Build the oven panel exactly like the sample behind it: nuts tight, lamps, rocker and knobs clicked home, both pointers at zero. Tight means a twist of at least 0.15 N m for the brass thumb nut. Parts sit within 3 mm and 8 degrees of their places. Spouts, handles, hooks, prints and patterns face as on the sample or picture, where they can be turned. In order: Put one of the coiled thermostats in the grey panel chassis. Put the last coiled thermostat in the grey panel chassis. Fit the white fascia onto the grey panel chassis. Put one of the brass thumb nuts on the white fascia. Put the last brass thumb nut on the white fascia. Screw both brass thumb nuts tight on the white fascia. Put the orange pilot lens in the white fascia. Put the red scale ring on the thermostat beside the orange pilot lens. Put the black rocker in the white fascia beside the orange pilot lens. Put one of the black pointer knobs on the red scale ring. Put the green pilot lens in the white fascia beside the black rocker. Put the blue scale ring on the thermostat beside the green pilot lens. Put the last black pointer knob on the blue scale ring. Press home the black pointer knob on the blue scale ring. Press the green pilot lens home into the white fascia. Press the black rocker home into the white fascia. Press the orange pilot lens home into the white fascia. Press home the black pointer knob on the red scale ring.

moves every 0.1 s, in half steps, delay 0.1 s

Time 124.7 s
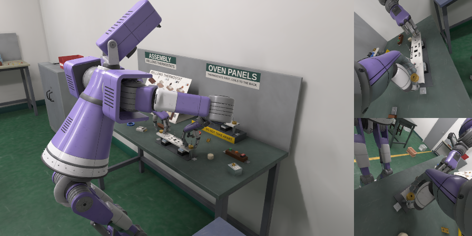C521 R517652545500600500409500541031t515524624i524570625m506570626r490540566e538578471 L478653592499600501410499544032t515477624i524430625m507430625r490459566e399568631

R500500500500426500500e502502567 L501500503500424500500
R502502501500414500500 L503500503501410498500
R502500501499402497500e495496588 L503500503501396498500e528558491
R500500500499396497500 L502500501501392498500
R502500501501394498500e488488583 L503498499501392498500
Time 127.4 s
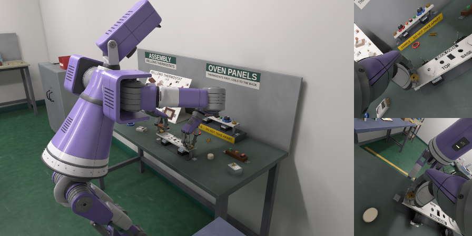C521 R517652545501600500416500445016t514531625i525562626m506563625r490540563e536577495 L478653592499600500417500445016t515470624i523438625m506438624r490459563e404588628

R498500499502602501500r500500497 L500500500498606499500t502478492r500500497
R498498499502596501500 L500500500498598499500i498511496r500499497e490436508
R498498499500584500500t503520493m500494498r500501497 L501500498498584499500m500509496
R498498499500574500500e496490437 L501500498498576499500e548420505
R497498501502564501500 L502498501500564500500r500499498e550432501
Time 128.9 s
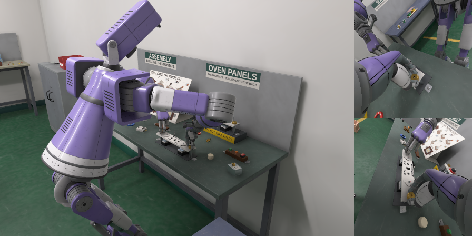C521 R517652545500600500479500598016t514531624i525561625m506562625r490543556e535572456 L478653592501600500480500598016t516469624i524438625m507438624r490458556e410577630

R499500502500580500500 L500498500502582501500
R499500502500590500500 L501498498502590501500
R499500502500600500500 L498498499502600501500e580500469
R499498502501606498500 L498498499500604500500
R499498502501610498500 L500498500502600501500e571492466
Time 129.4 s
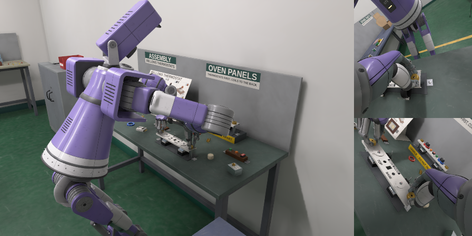C521 R517652545499600500548501588016t514531624i525561625m506562625r490543555e534583456 L478653592501600500549500587016t516469624i524438625m507438624r490458556e428578625

R499500502500608500500e504556597 L500498500501582503500t502481494m499507497r500499499e560484470
R501498503498598499500 L500498500501552503500t502479493i497512496m499508497
R501498503498580499500i497489496 L500498500502526501500t502480493
R499498502498552499500 L498498499500510500500t501486496i498509497m500505498
R500498500498528499500
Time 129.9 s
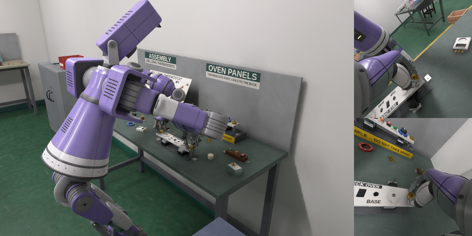C521 R517652545499600501596501526016t514531624i525561625m506562625r490543555e533596476 L479653592500600500589500545016t516469624i524438625m506438625r490457555e440576619

Rt505522493m500493497
Ri497488496
Rt505522492
hold
Rt504521493
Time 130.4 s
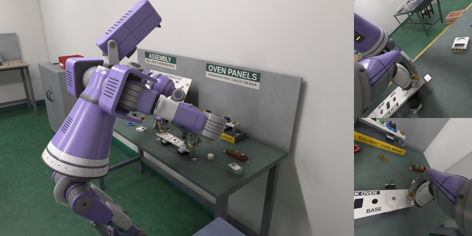C521 R517652545500600501600500509016t515531625i523562626m506562625r490543555e532598479 L478653592500600500590500543016t515469624i524438625m506438625r490457555e440576619

hold
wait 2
R502498501498494499500t502514496i499492498m500496498 L501498498500494500500t500490497i499506498m500503499
R502498501498488499500t500503499i500498499m500499499 L501498498500488500500t500498500i500501500m500501500
R500498500500476500500t500499500i500501500m500501500e506482483 L500498500500476500500t500501500i500499500m500499500
R500500500500460500500t500499500i500502500m500502500 L500498500500462500500t500501500i500499500m500498500
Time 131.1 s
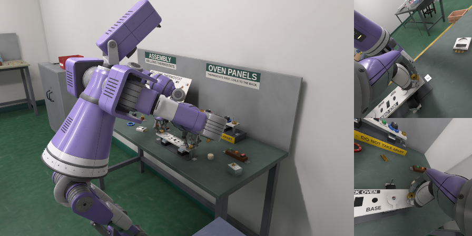C521 R517652545500600500599500511017t516531625i523562626m506562625r490543555e533598478 L478653592500600500589500546017t515470624i524438625m506438625r490457555e439576620

R500500500500432500500t500499500i500502500m500502500 L500500500500434500500t500502500i500498500m500498500e461500522
R500500500498410499500t500498500i500503500m500503500 L498500499500410500500t500502500i500498500m500498500
R501500498500402500500t500493499i500507499m500507500r500499503 L500500500500396500500t500506500i500494500m500495500r500501503e424500535
R501500498500408500500m500506500r500499505 L500500500500392500500t500504500r500501505
R501500498500436500500i500504500m501503501r500499505e495462449 L499500502500392500500r500501505e409494531
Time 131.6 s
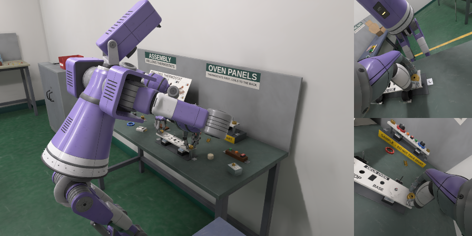C521 R517652545500600500574500567025t516526625i523567626m506567625r490543556e534588463 L478653592500600500545500589025t515474625i524434625m506434625r490457556e428577625

R501500498500468500500t500499500r500499505 L497500501501394498500m500498500r500501505
R501500498499488502500t500501500r500499505 L499500502501390498500r500501505e409482520
Ri500499500r500499505 L498502499498396499500r500501504
L500500500499408497500r500501503
L500500500499426497500r500501502e463468505
